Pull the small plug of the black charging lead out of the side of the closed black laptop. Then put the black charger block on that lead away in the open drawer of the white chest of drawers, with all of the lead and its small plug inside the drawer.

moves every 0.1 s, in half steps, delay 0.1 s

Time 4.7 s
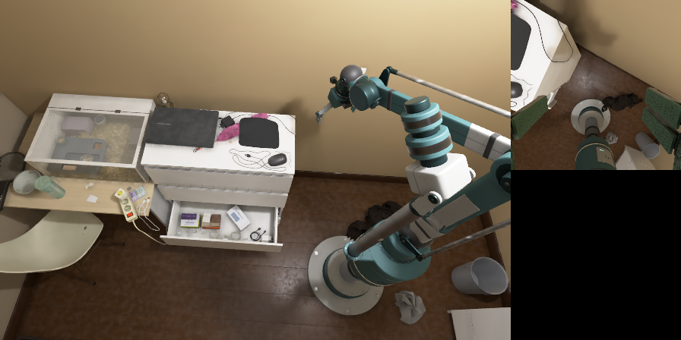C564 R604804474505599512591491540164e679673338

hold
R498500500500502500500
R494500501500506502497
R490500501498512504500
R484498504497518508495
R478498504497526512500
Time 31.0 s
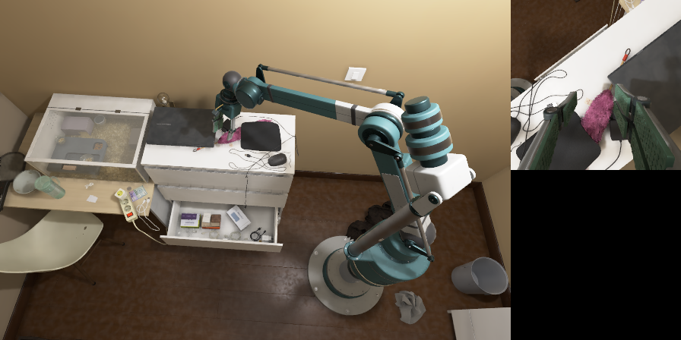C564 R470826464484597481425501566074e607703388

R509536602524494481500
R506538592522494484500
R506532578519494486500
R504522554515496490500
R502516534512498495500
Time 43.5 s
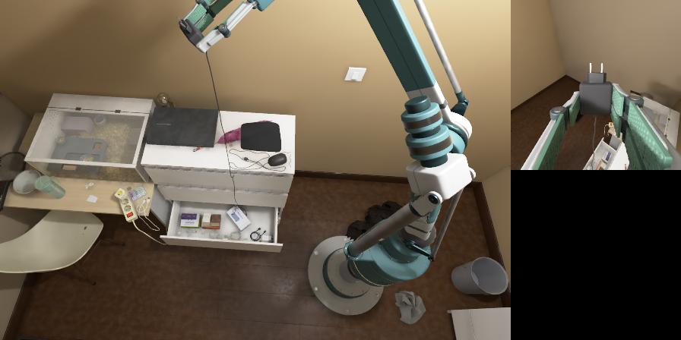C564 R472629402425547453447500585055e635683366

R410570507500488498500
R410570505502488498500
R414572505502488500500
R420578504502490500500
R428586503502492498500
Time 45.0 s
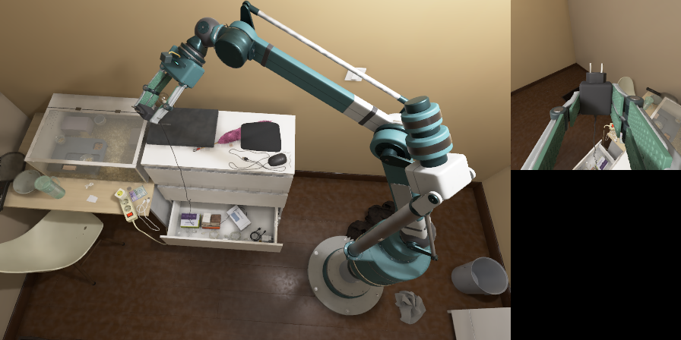C564 R423707402437551441432500573055e611695372

R483610496505504493500
R485612495505506493500
R487612495504506496500
R492612497504508496500
R492612499506510495500
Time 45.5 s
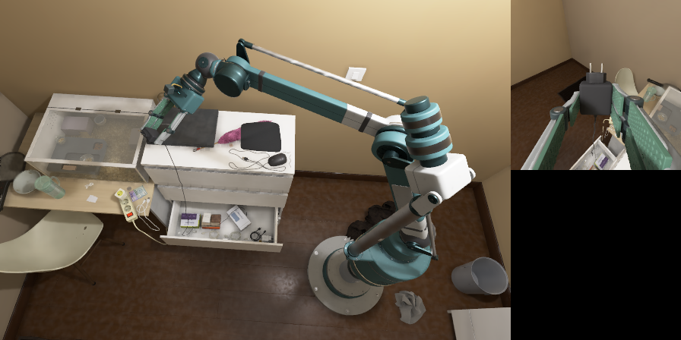C564 R418738401435552444435500576055e612694370

R494612499506512495500
R496610498503514494500
R498612498503514494500
R500612500504516496500
R502612498504518496500
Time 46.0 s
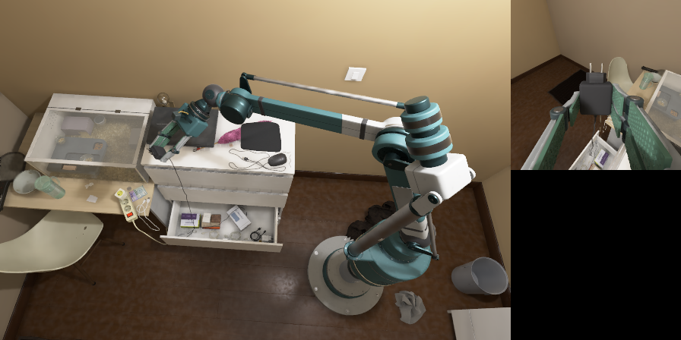C564 R416770400430553453445501583055e611694368

R504612498504518496500
R506612499503518494500
R508612501503518494500
R508612499506518495500
R510612499506520495500
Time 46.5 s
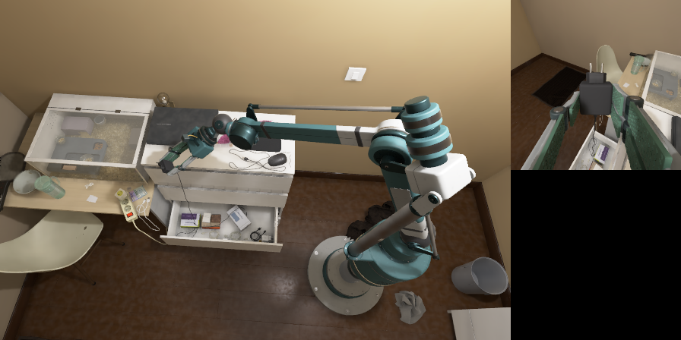C564 R417802400423554466460501592055e608695367

R514612497503520494500
R516612498503518494500
R518612500506518495500
R520610498506520495500
R522610498505520493500
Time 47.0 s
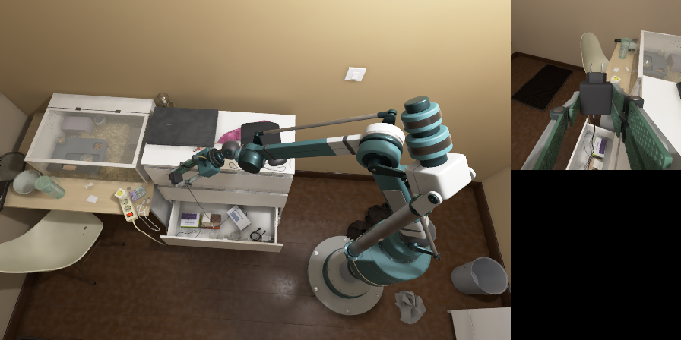C564 R421834400418554482477498597055e600700367

R524610499505518493500
R524610499505518493500
R524608498504520496500
R522600498503518494500
R518586500503514494500
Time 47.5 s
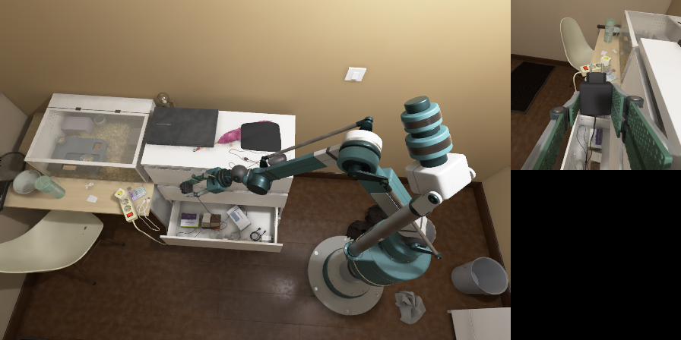C564 R427865399416554499496495600055e587711367

R514560499503510494500
R508536499501506494500
R504514500
hold
hold
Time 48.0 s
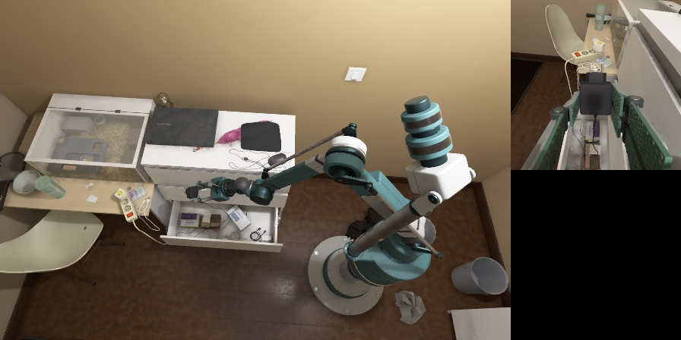C564 R430880399417556507504493600055e579717367

hold
R500500500
hold
R500502500
R500508500e500510498
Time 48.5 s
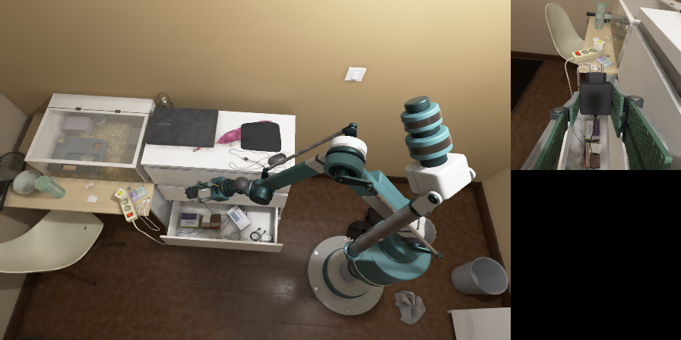C564 R430880399418556507504493600055e579717367

R500522500e500524498
R500536500502502502500e500538498
R500548500e494546501
R500550500e492546503
R500544500e498540502
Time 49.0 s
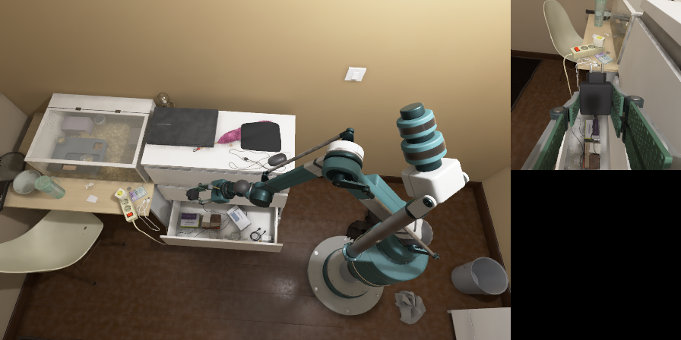C564 R431888399417555509505492600055e579725367

R500534500e504532500
R500528500e504528500
R500528500e506530499
R502534500e506534499
R500536500e502536502
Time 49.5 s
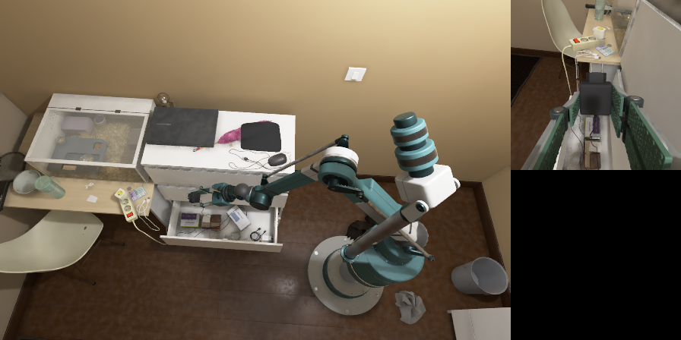C564 R430898399417556508505492600055e578735367

R500532500e502534500
R500530500e508532499
R500520500e510526499
R500508500
hold
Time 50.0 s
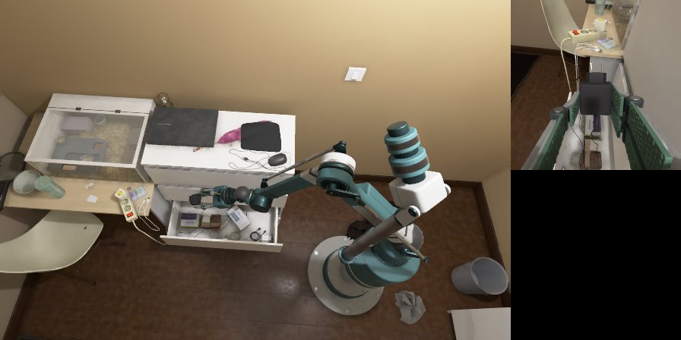C564 R430907399417556508505492600055e579744367

hold
hold
hold
hold
R504510500500498496500
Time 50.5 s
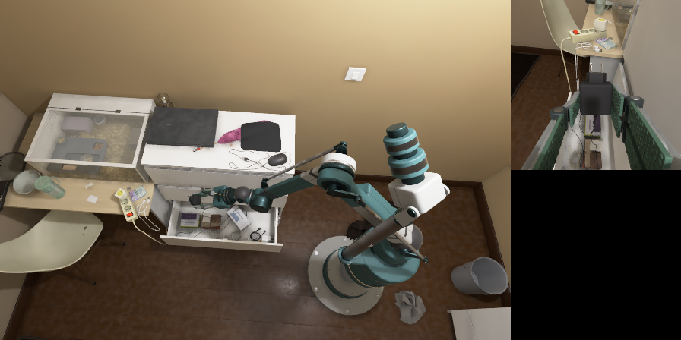C564 R431907399417556509505492600055e579744367

R510524497499498494500
R520544496499496488500
R528562495500496482500
R535578492499494476500
R541590490501494472500
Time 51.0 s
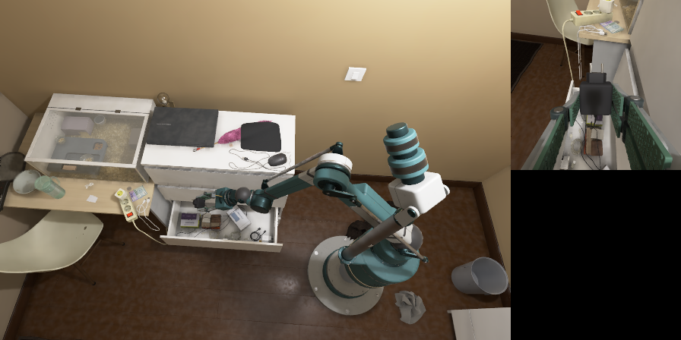C564 R435919398423563506501492600055e576747368

R543596491501492468500
R543598491498492466500
R543596491499492468500
R541596490501492468500
R541596490501494468500
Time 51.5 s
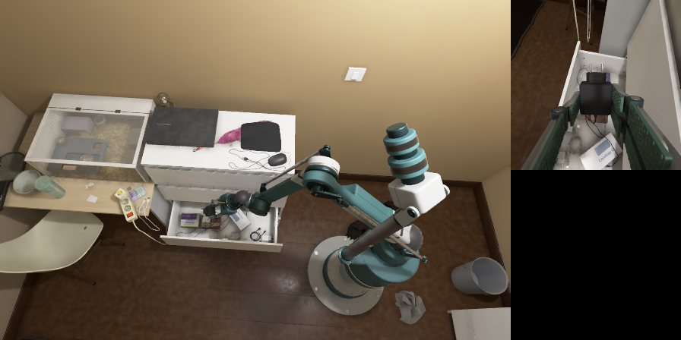C564 R447945396441581501492492599055e568757371

R539598492501494468500
R538598494501492468500
R533600492501492470500
R529600493501494470500
R525602493501494472500
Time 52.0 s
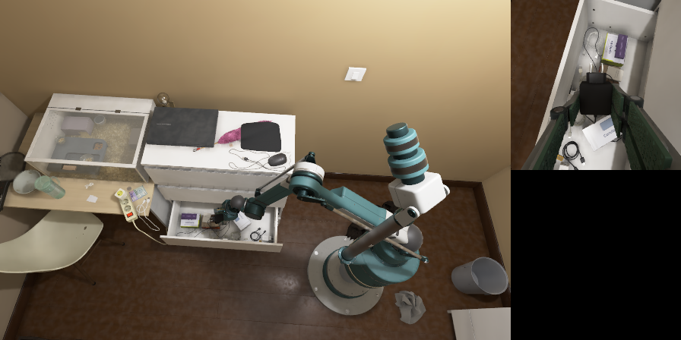C564 R458973393464593499483495598055e558773373

R522602496499494472500
R520602496499494474500
R516602496501494474500
R516598496501494476500
R512586497500496482500
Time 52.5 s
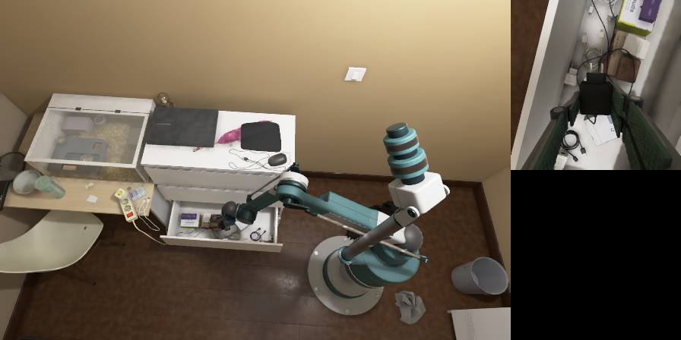C564 R463999392487599498477499597055e546797374

R506574497501498490500
R502568500
R502564500
R500550500
R500538500
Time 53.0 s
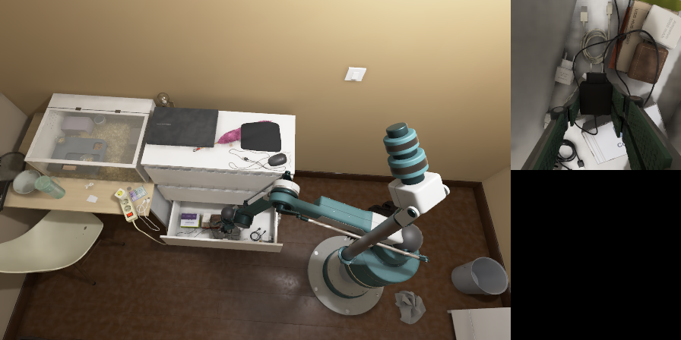C564 R465999392494600498476500597055e541818374

R500528500
R500524500
R500522500
R500518500
R500508500
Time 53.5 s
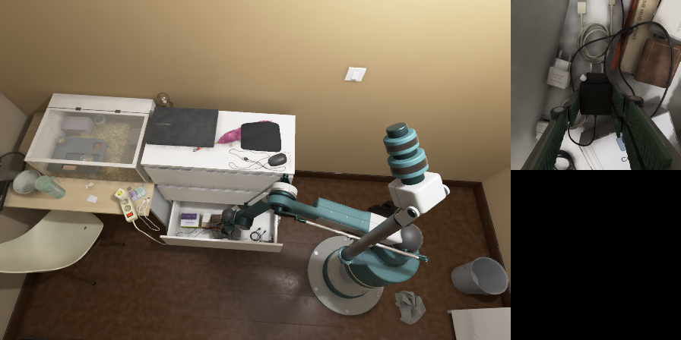C564 R465999392494600498476500597055e539826374

R500502500
hold
hold
R500500500500500500513
hold
hold
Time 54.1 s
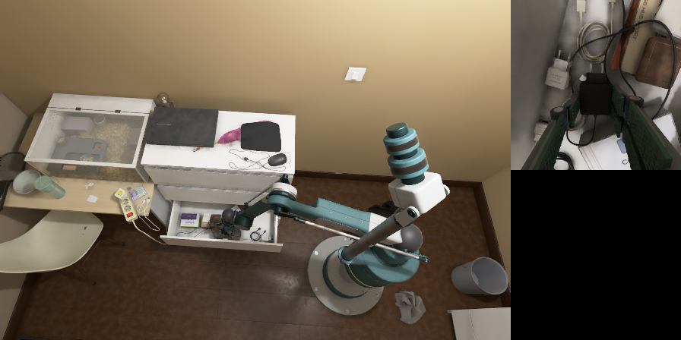C564 R465999392494600498476500597055e539827374

hold
R500498500
R500488500
R500476500
R500454500
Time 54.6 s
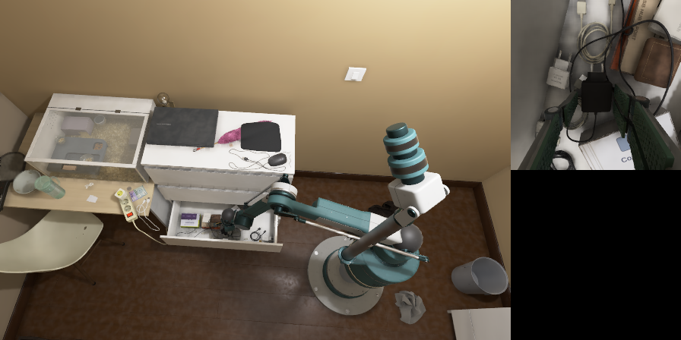C564 R465999392494600498476500597068e539826374

R500436500
R500426500
R498424500500500502500
R500418500499502506500
R500412500499504510503
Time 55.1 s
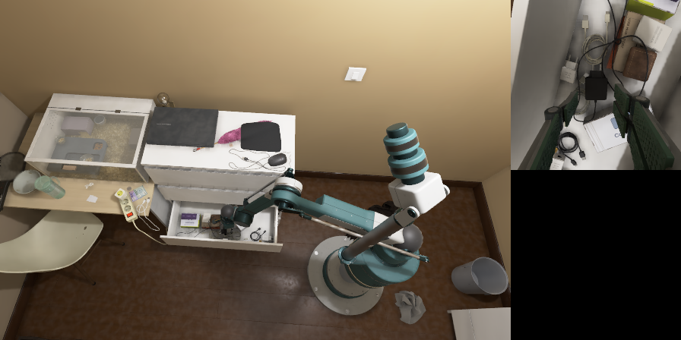C564 R464999392492600498476500597068e542810373

R500402502500504516500
R500396500500506522505
R500392500499508524500
R500394500499508524503
R498394500499506524500
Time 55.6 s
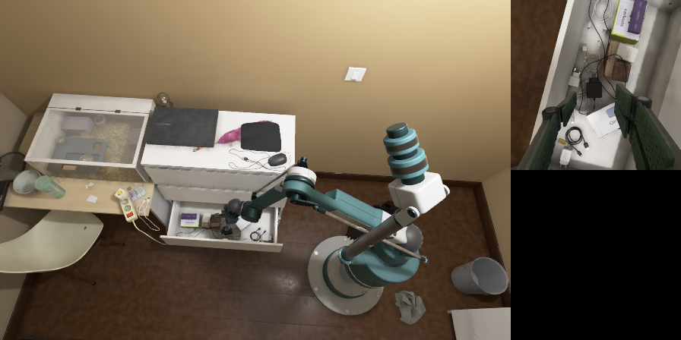C564 R464982392475597498482497598076e552783373

R498392498499506524500
R500392500499508524500
R498396500499508526503
R498408500501506524500
R500422500500506520500
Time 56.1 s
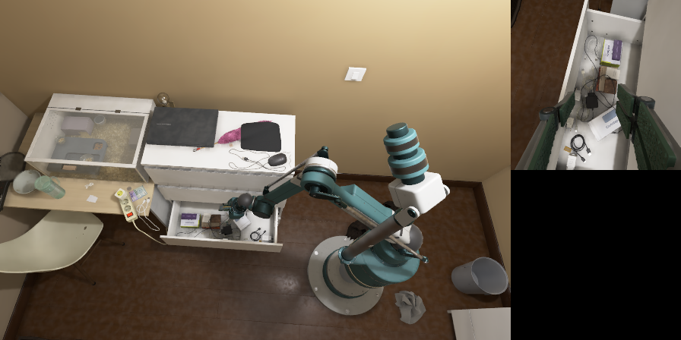C564 R464953392455590500489495599079e567759371

R500444500499504514500
R498466500499502510500
R498486500
hold
hold
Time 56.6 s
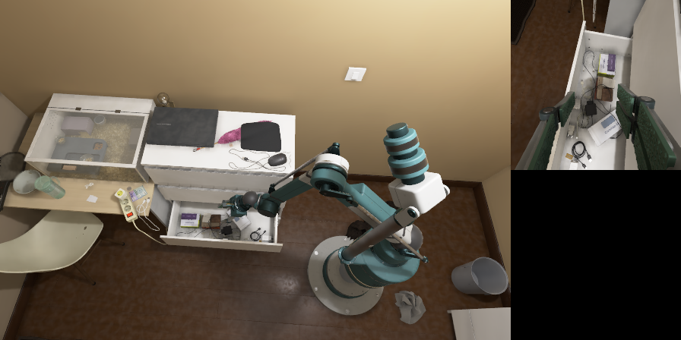C564 R464942392448585501492494600079e574750369

hold
hold
hold
hold
hold
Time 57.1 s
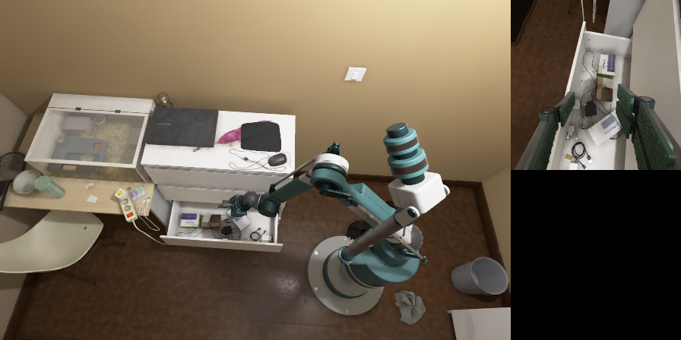C564 R464942392447585501492494600079e574750369

hold
hold
hold
hold
hold
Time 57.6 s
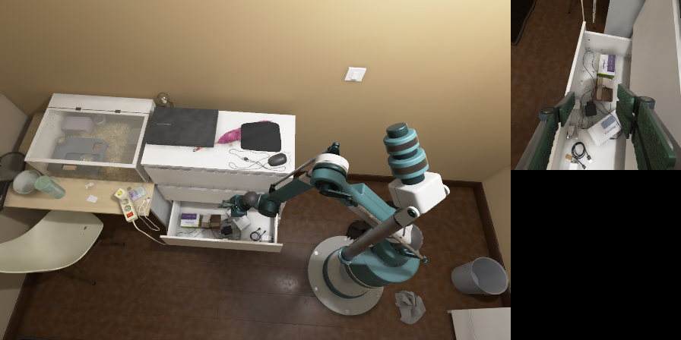C564 R464942392447585501492494600079e574750369

done
